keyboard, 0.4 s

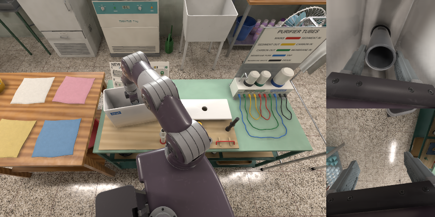R 418 543 -279, 0 100 0, -24 0 97, 94. L -181 846 542, 0 100 0, 28 0 -96, 59. Base. Head 76 60. Camera 1029, 0 86 50, 100 0 0

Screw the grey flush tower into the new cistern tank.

L> f1 e46 x10
